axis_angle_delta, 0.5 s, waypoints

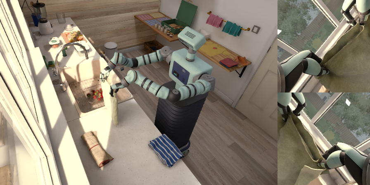R 642 -217 1191, 28 4 -96, 95 15 28, 0, tips 13 32 105, 19 41 105, 7 41 106. L 644 -45 1191, 27 -5 -96, -94 18 -27, 0, tips 12 -33 105, 17 -42 105, 5 -40 105. Base. Camera 1006 820 2063, -41 -62 -67, -86 51 6

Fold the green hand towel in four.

right position: -1.6 -0.4 -1.5; rotation: -0.34 0.94 0.02 1.1; thumb: 0.2 2.5 -1.1; index: -0.3 -1.4 -0.7; middle: -0.2 -0.9 -0.5
left position: -1.6 -0.4 -1.4; rotation: 0.16 0.98 0.07 0.8; thumb: 0.3 -2.5 -1.1; index: -0.1 1.5 -0.7; middle: 0.0 0.6 -0.3
base: 0.0 0.0 0.0
